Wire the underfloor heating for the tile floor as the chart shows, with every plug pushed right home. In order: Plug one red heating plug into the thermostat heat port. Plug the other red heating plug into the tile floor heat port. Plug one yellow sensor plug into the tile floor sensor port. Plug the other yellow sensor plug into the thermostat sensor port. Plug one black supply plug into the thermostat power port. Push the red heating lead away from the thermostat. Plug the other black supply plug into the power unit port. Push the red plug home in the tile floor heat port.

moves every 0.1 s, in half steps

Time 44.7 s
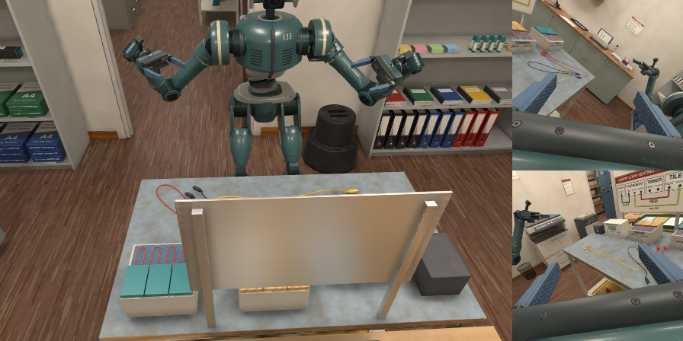C540 R427644563580509441440501420110e403701636 L591641546408510462461463584110e626691615

hold
R500496500 L500496500
R500484500e500484500 L500484500e500484500
R500476500e501476502 L500476500e500474500
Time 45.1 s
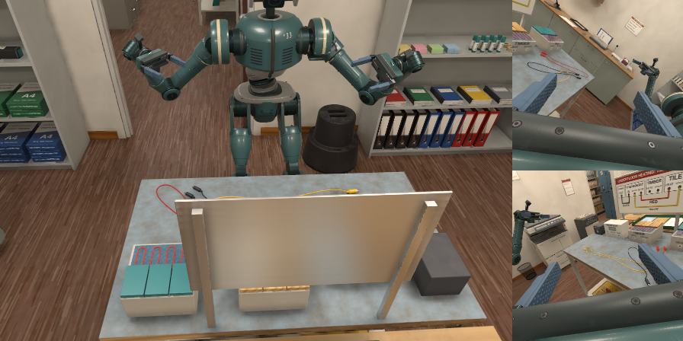C540 R427642563580509441440501420110e402699635 L591640546408510462461463584110e626690614

R500480500e503478500 L500478500e498478501
R500492500
hold
hold
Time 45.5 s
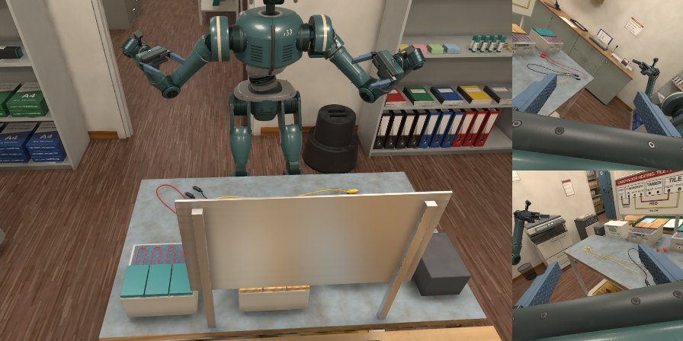C540 R427640563580509441440501420110e403697636 L591637546408510462461463584110e626687615

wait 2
B501500500
B508502500
B520504500
B533506500
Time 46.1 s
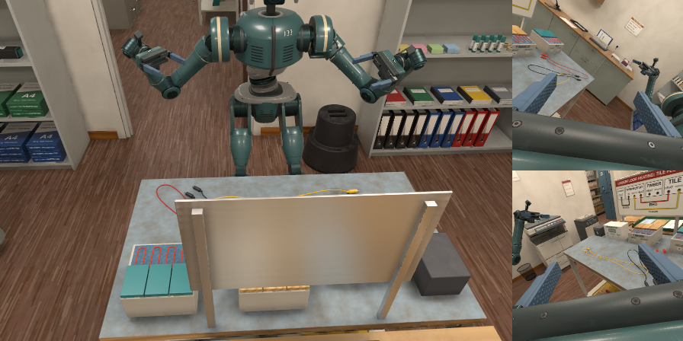C540 R428639560580508441440501420110e404697632 L592636543408510462461463584110e627687611

B544508500
L500502497 B553509499
B559510499
B563511499
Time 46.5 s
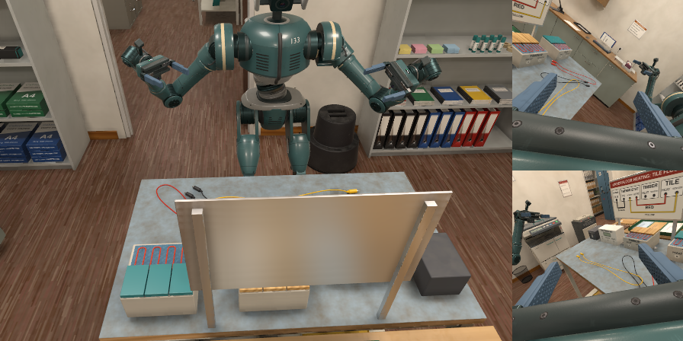C540 R434640539580508441440501420110e409697611 L597637521408510462461463584110e633687590

B563512500
B561512500
B556510500
B549509499
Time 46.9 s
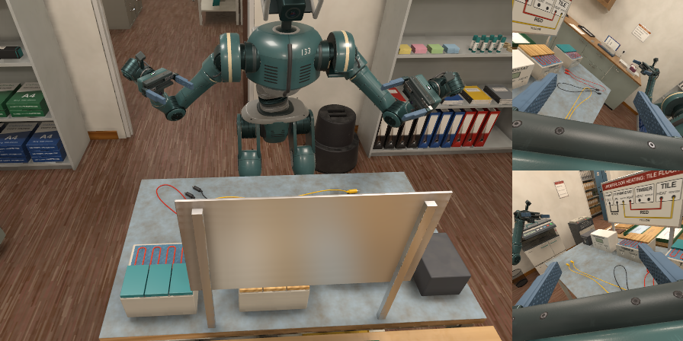C540 R441640516580509441440501420110e417697585 L604637498408510462461463584110e640687564

B539507499
B528505500
B515503500
hold
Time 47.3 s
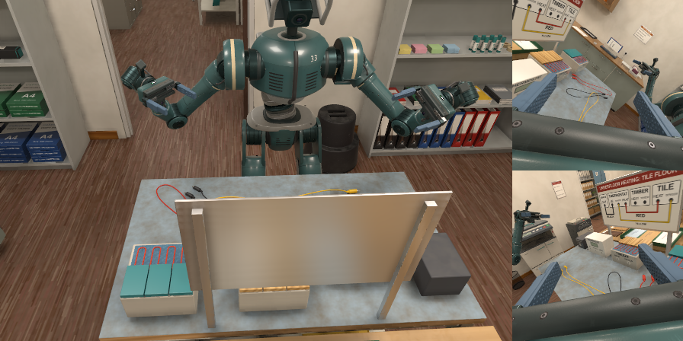C540 R445640500580509441440501420110e420697573 L608637482408510462461463584110e643687551

hold
hold
hold
hold
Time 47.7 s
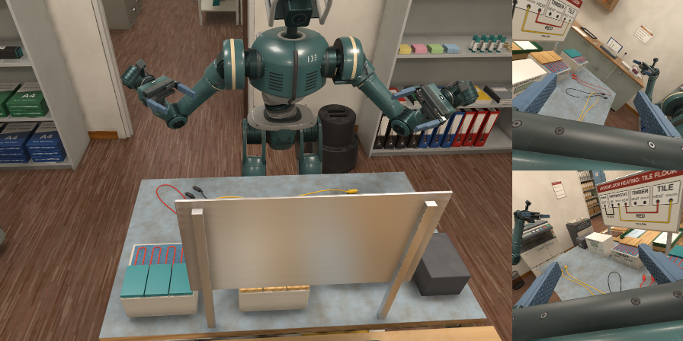C540 R444640501580508440440501420110e420697573 L608637483408510462461463584110e643687551

hold
hold
R505508471507502505460
R510516436512502511460
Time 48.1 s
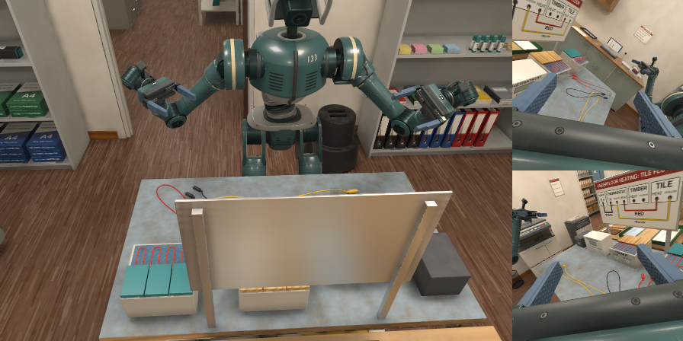C540 R445640498579511440440502420107e419695572 L608637483408510462461463584110e643687551

R515526404518504516460
R517534387522506521460
R520536387522506521460
R521536394522504521460
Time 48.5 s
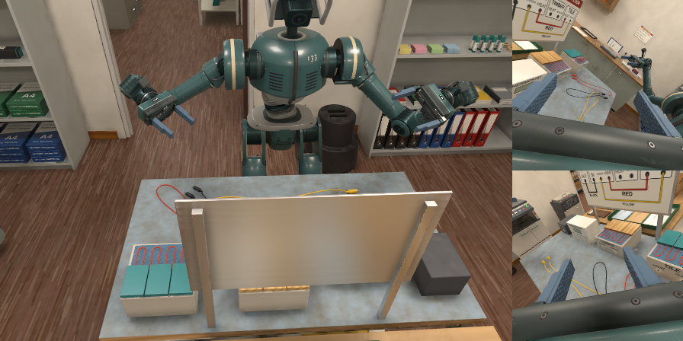C540 R449647476575530441437505422071e409681565 L608637482408510462461463584110e643687551

R518534407521506519460
R515532422516506518464
R511532433512506516500e497452451
R511534433514506517500e523496429
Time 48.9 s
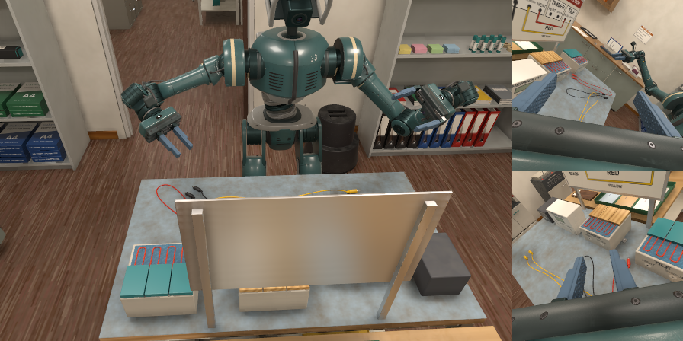C540 R452655457567549444433507426030e405664555 L608637482408510462461463584110e643687551

R522550421519508521500e546518400
R532568411525508526500e558514393
R535590431528510532500e551506416
R537606463526512533500e537510450
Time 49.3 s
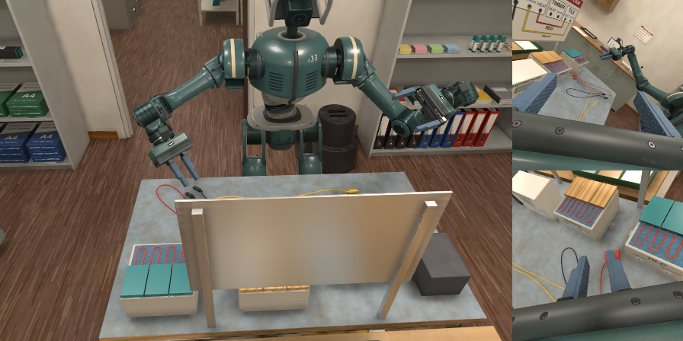C540 R458671442552570452428507431026e415667535 L608637482408510462461463584110e643687551

R536620494521514529500
R537622511514514524500
R534614511509512518500
R533600500506510511500
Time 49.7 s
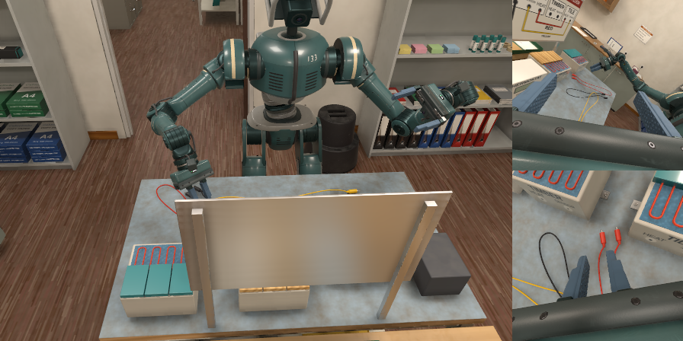C540 R466696442536582455421501439026e419673533 L608637482408510462461463584110e643687551

R527576489502506506500
R517552486
R509526493
hold
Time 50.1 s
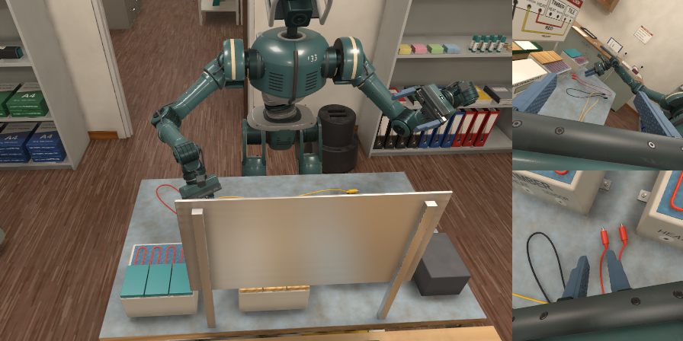C540 R469706440533583455420500440026e422677532 L608637482408510462461463584110e643687551

hold
hold
hold
R503508490500514500510
R508518481500528500500
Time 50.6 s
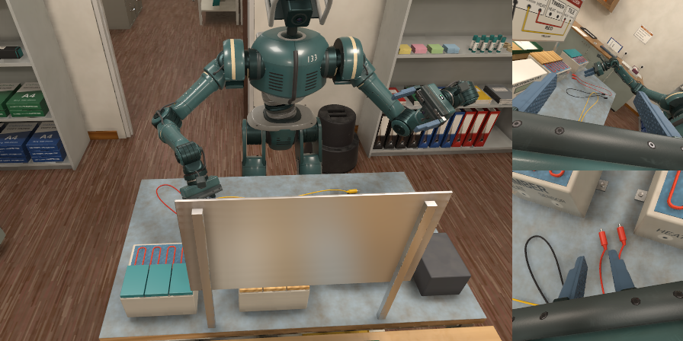C540 R469707439530583453416500446035e422677532 L608637482408510462461463584110e643687551

R514530473500540500500
R514536469500550500500
R514540466498552501500
R514540466498548501500
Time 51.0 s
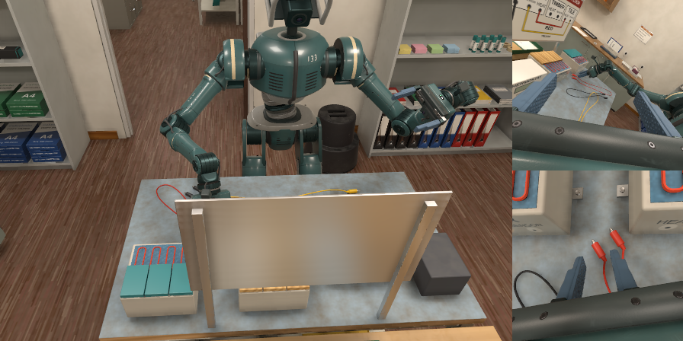C540 R472715432512583445402500478036e430682528 L608637482408510462461463584110e643687551

R511540469498532501500
R506538472500518500500
R504532482
R501522492
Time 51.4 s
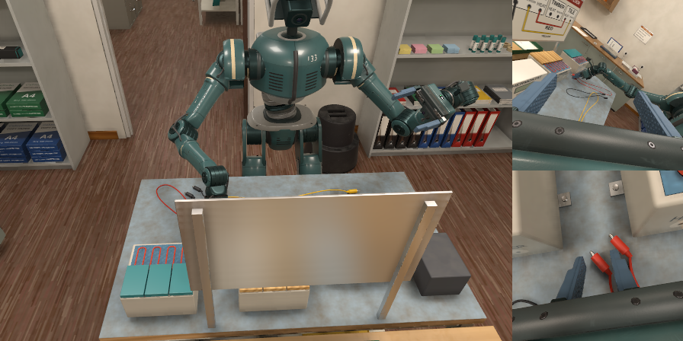C540 R474722427506583444400500490036e437685524 L608637482408510462461463584110e643687551

R499512498
hold
hold
hold
R501502502
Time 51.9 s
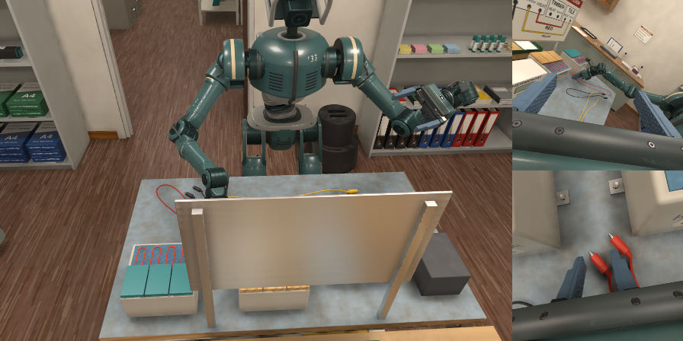C540 R473723427506583444400500490036e437686524 L608637482408510462461463584110e643687551

R503506500
R503508500
R500508500
R500508500
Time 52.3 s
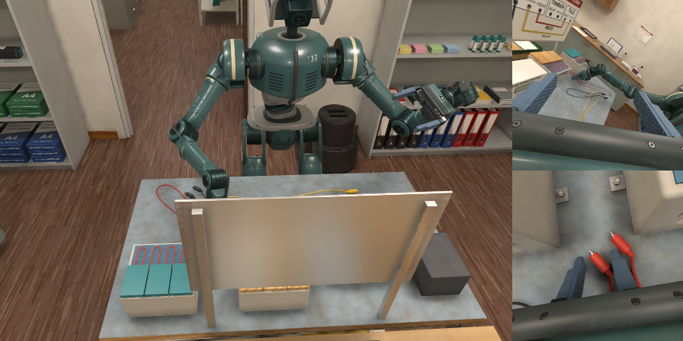C540 R474725427506583444400500490036e438686524 L608637482408510462461463584110e643687551

R500508500
R500508500
R500500500
hold
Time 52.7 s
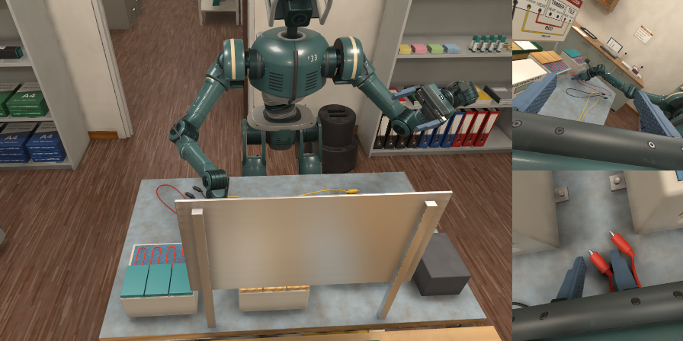C540 R474725427506583444400500490036e438687525 L608637483408510462461463584110e643687551

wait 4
R500500500500500500464
hold
hold
hold
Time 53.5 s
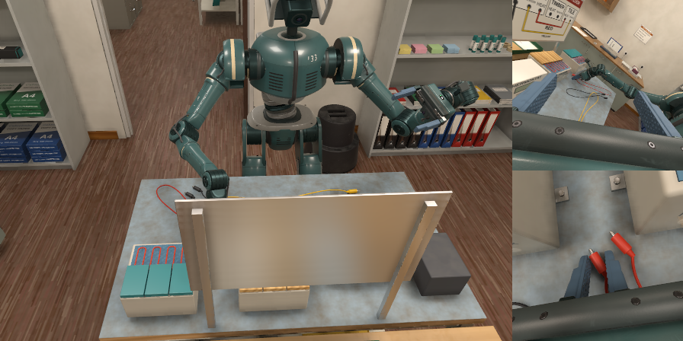C540 R474725427506583444400500490022e438686524 L608637482408510462461463584110e643687551

hold
hold
hold
hold
R507472502
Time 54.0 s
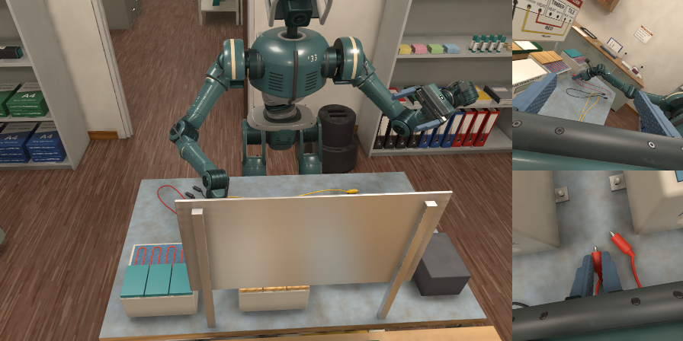C540 R474725427506583444400500490013e438686525 L608637482408510462461463584110e643687551

R517442505
R544416504498500501500
R571410503
R597416500500502500500
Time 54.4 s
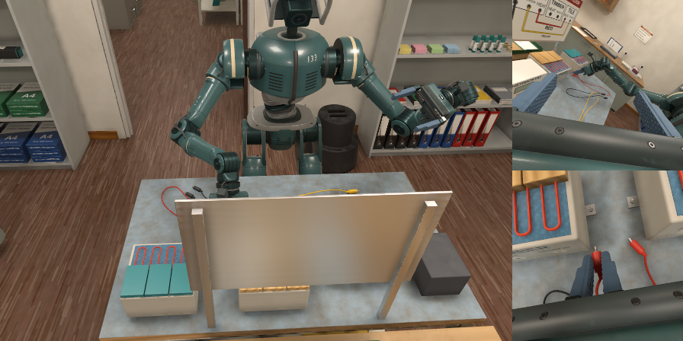C540 R485707428505583444400500490013e440683520 L608637482408510462461463584110e643687551

R611428499
R619444502500502500500
R623456507
R626472515500502500500e578472464
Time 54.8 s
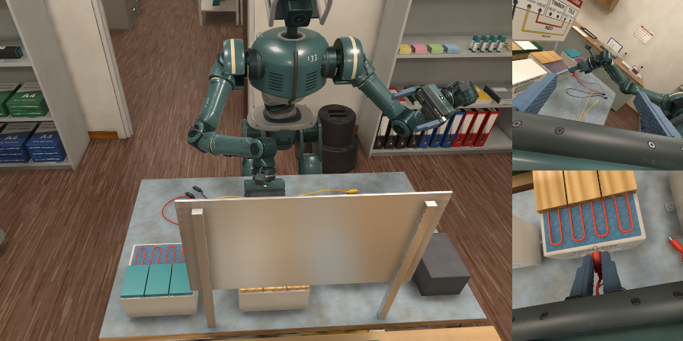C540 R511696429504583444400500492013e456678509 L608637482408510462461463584110e643687551

R627490522e568462467
R623514533e563472476
R616534543499502498500e560484486
R608554547e558490492
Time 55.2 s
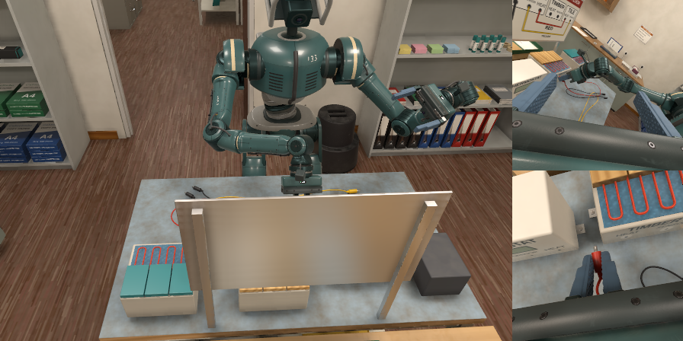C540 R537701436503583444400500494013e471672504 L608637482408510462461463584110e643687551

R600566546e559494497
R588570530e564500500
R575566507500500500500e567496503
R549550484e555490502
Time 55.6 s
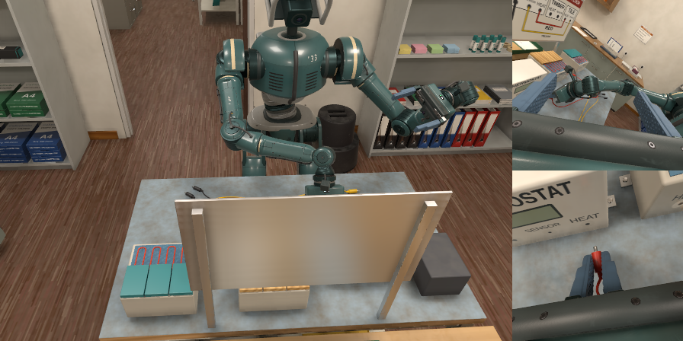C540 R555715440503583444400499494013e485671504 L608637482408510462461463584110e643687551

R523530471e537488501
R505514478
hold
hold
hold
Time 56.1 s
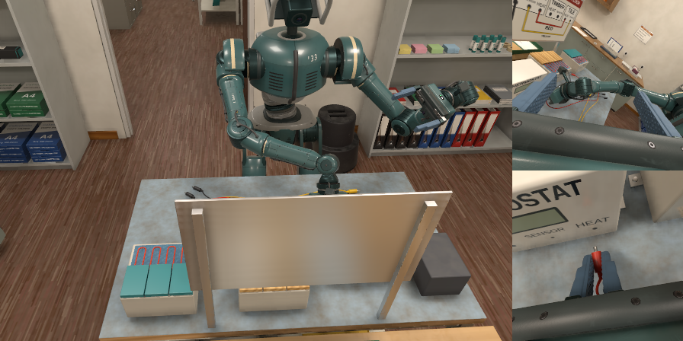C540 R556718437503583444400500494013e490670504 L608637482408510462461463584110e643687551

hold
R499500496
R498500491503502500500
R498498488
R498498488
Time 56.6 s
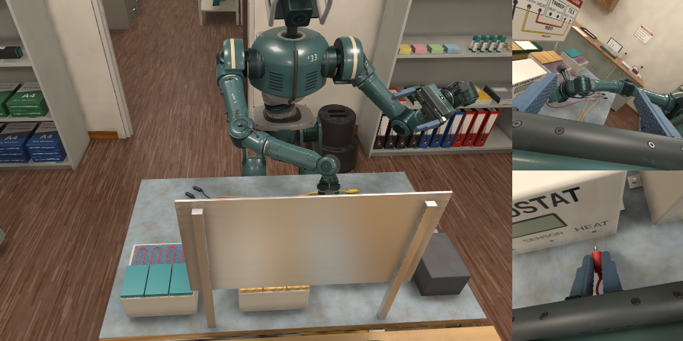C540 R556718435503583445400500495013e491669504 L608637482408510462461463584110e643687551

R498498488
R497498487
R498500488
R498500488
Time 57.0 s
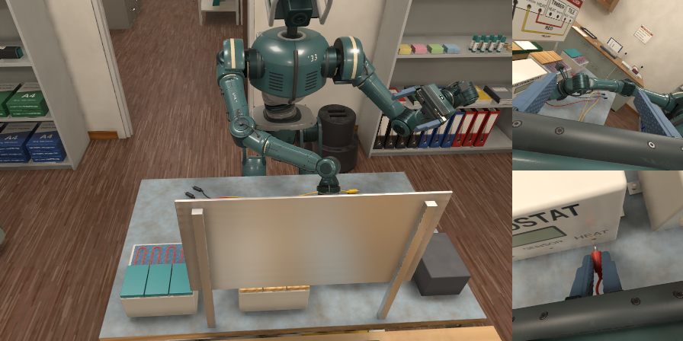C540 R556718433503583445400500495013e492668504 L608637482408510462461463584110e643687551

R501500489
R501500489
R500500490
R500500490
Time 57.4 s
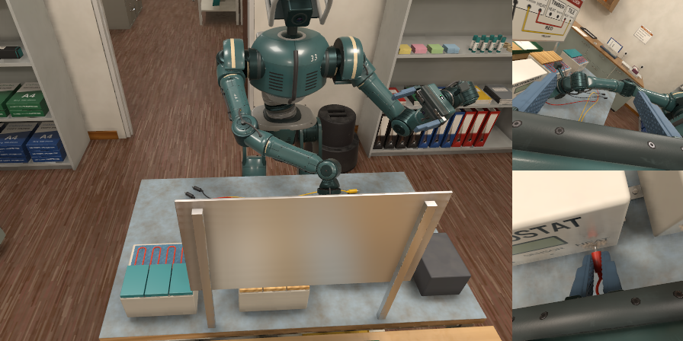C540 R556718430503583445400500495013e494667504 L608637482408510462461463584110e643687551

R501500492
R501498489
R500496487
R500498484
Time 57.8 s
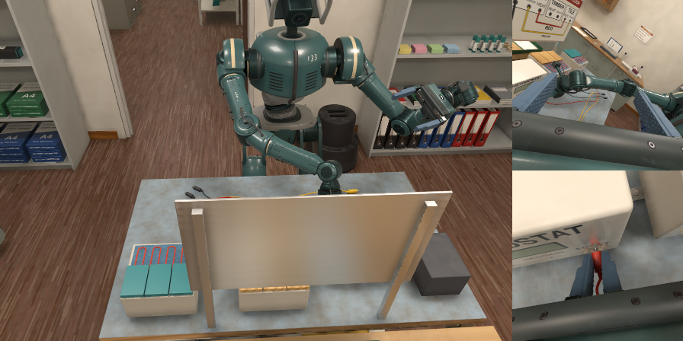C540 R556718429503584446400500495013e495667505 L608637483408510462461463584110e643687551

R501498482
R499498480
R499498480
R500496490
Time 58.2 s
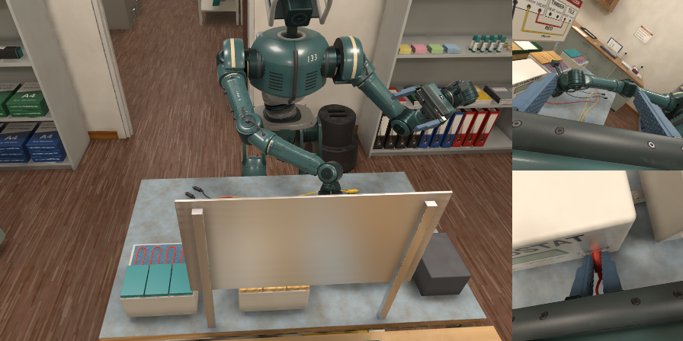C540 R556718428503584446400500495013e497666505 L608637483408510462461463584110e643687551

R499496493
hold
R498496494
hold
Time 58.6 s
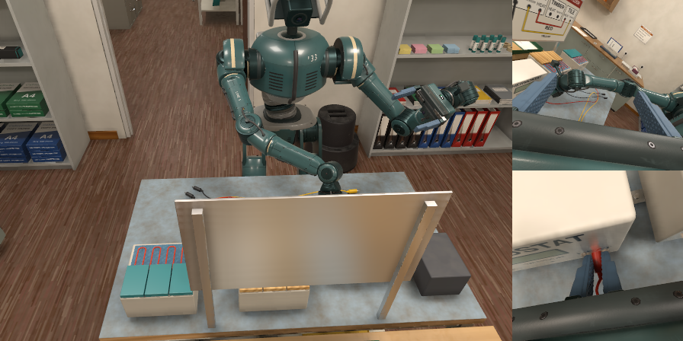C540 R556718428503584446400500495013e497666505 L608637482408510462461463584110e643687551

hold
R500500500500500500500
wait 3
R500500500500500500513
hold
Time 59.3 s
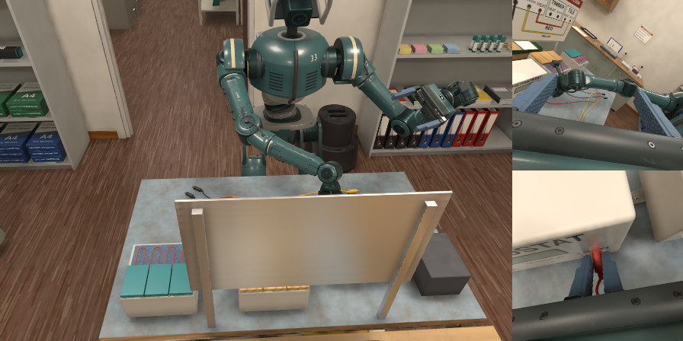C540 R556718428503584446400500495019e496666505 L608637482408510462461463584110e643687551

hold
hold
R498496501
R490474510498496501500
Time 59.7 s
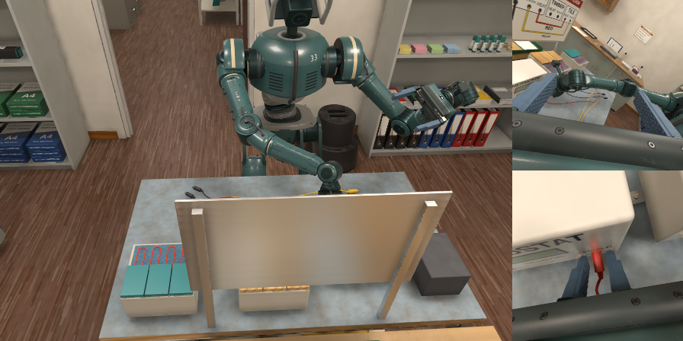C540 R556717428503584446400500494026e496666505 L608637482408510462461463584110e643687551

R475452523497492502500
R440444527497486502500
R405448525500480503500
R380462513501478504500
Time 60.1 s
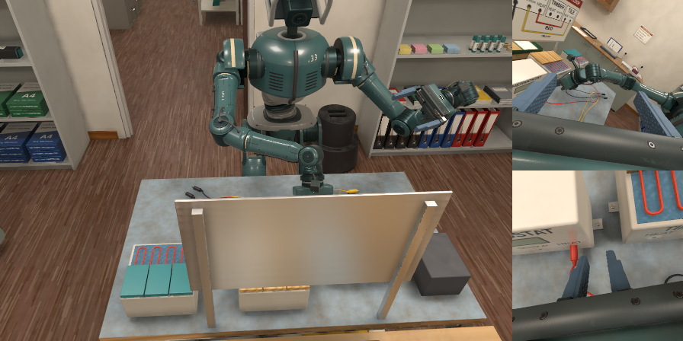C540 R544707433507583444401498485026e476665502 L608637482408510462461463584110e643687551

R371478505501478504500
R369490499498478504500
R368494497498478504495
R368494497501478504500
